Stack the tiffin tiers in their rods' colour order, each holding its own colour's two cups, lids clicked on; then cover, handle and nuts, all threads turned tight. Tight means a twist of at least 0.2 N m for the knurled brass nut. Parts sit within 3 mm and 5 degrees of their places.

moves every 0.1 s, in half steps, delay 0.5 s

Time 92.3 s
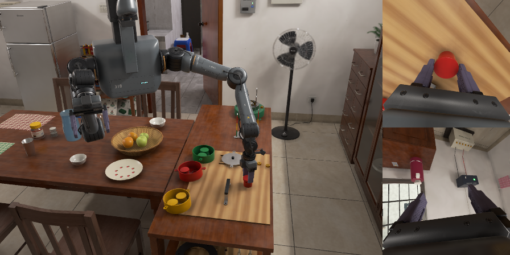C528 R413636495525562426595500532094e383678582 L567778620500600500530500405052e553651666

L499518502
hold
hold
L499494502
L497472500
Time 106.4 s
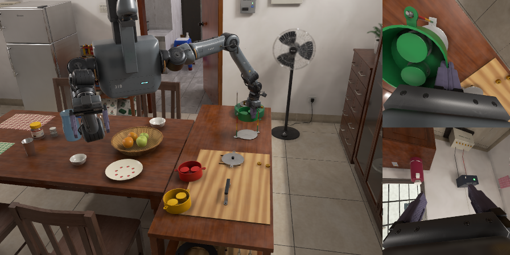C528 R413636495525562426595500532094e383678582 L591750749500600501537501407003e547618726

L499568502e502606458
L497568500500502500500e486596486
L498562503e476578504
L500546503e480558512
L500528503e486536512
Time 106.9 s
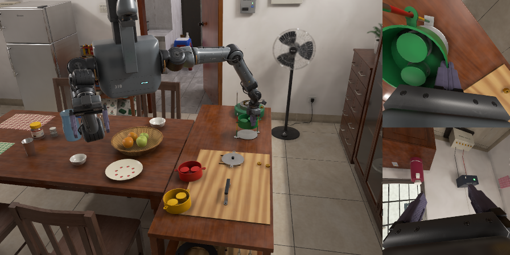C528 R413636495525562426595500532094e383678582 L592764749500600501537501407003e553633716

L500512503e495516506
Le499506502
hold
hold
L500500500
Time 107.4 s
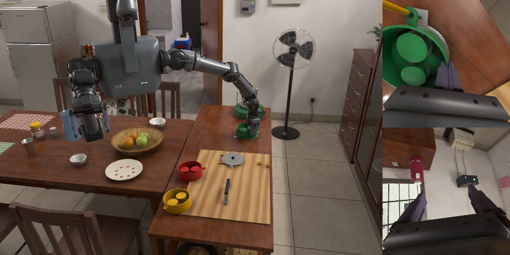C528 R413636495525562426595500532094e383678582 L591781749500600501536501407003e549657712

hold
hold
hold
hold
hold
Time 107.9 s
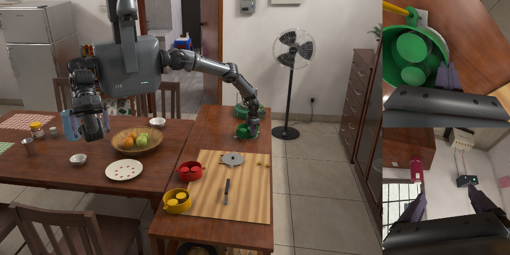C528 R413636495525562426595500532094e383678582 L591781749500600501536501407003e548659713

hold
hold
hold
L500498500
hold
hold
hold
L502500501500500500512
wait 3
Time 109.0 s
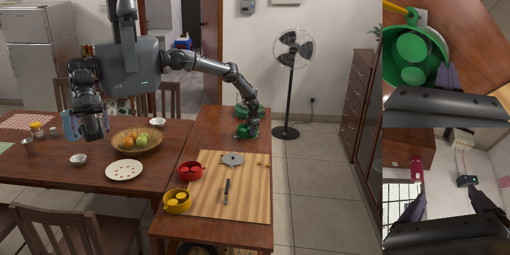C528 R413636495525562426595500532094e383678582 L591781749500600501536501407003e548658712

L500500500
hold
L500492500
L502470501
L500452500500498500508e522426505
L497448495
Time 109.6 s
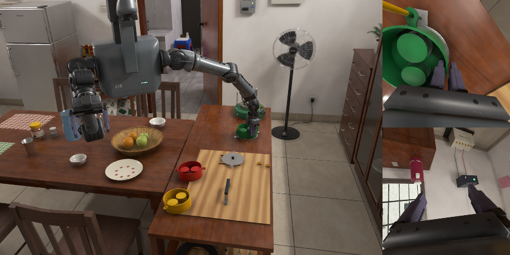C528 R413636495525562426595500532094e383678582 L591781749500600501536501407015e548658713

L484460482
L462480457500496500500
L444494435500494500500
L434500422500494500500
L430500417498494499500
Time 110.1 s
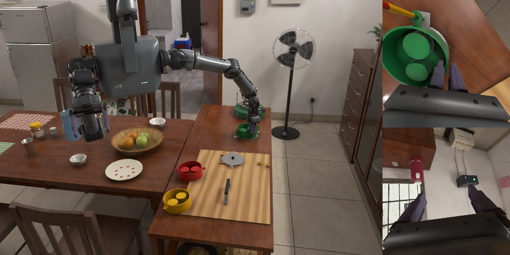C528 R413636495525562426595500532094e383678582 L591775749500600501537501407015e551650713

L429500416498492499500
L429500416500492500500
L429500416500492500500
L429498416498492499500
L429498416498492499500
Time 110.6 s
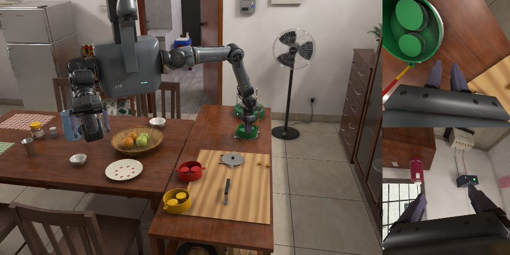C528 R413636495525562426595500532094e383678582 L580770736501600501540501408023e553630715

L429500416498492499500
L429500416498494499500
L430500417500494500500
L430500417500492500500
L429500416498492499500
